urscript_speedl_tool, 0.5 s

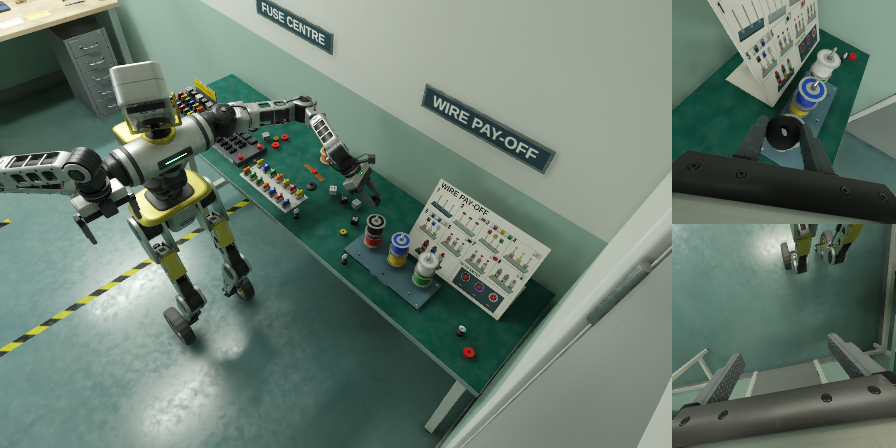R -521 879 709, 0 100 0, 71 0 71, 110. L 180 1086 1030, 64 71 -30, -42 0 -91, 42. Base. Camera 1315, 3 77 64, 100 -4 0

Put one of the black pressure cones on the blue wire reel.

speedl(in_tool([0.000, 0.000, 0.000, 0.00, 0.00, 0.00]), a=5) # right
rq_move(0) # right
speedl(in_tool([0.124, 0.095, 0.167, 0.19, 0.00, -0.20]), a=5) # left
rq_move(182) # left
set_base([0.000, 0.000, 0.000])
